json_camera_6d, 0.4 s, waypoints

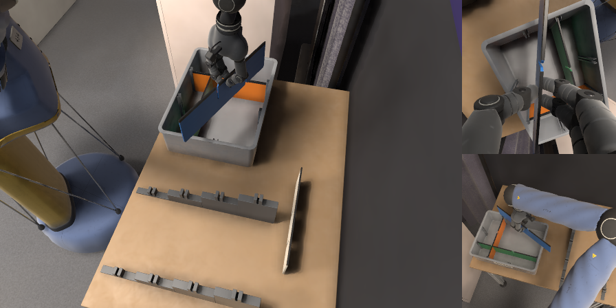R -11 -214 935, -3 50 87, -78 -55 29, 0, tips 0 -10 176, 15 10 178, -15 10 177. Base. Camera 928, -2 -55 -83
{"arm": {"position": [-0.011, -0.214, 0.935], "rotation": [-0.620, 0.671, -0.406, -0.784, -0.549, 0.291], "gripper": 0.000, "thumb": [0.000, -0.010, 0.176], "index": [0.015, 0.010, 0.178], "middle": [-0.015, 0.010, 0.177]}, "base": [0.000, 0.000, 0.000]}

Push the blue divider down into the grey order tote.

{"arm": {"position": [0.002, -0.271, 1.009], "rotation": [-0.248, 0.829, -0.501, -0.968, -0.237, 0.085], "gripper": 0.000, "thumb": [0.000, 0.010, 0.165], "index": [0.015, -0.007, 0.170], "middle": [-0.015, -0.007, 0.170]}, "base": [0.000, 0.000, 0.000]}
